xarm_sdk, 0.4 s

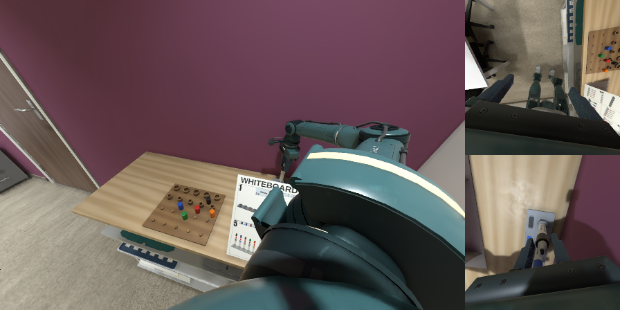R 242 -688 136, 1 0 -100, 70 -72 0, 34. L 393 140 443, 0 0 -100, 0 -100 0, 110. Base. Head -52 36. Camera 83 -69 631, 50 -64 -59, -79 -62 0
right.set_servo_cartesian([241.6, -688.2, 135.8, 179.8, -0.5, 44.0])
right.set_gripper_position(262)
left.set_servo_cartesian([392.6, 139.7, 443.4, 180.0, -0.1, 0.1])
left.set_gripper_position(850)
base.move(0.0, 0.0, 0.0)
head.move(-52.0, 36.0)

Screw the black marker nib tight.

right.set_servo_cartesian([241.0, -689.0, 135.5, 179.9, -0.5, 60.0])
left.set_servo_cartesian([392.8, 139.8, 442.9, 180.0, -0.1, 0.1])
base.move(0.0, 0.1, 0.0)
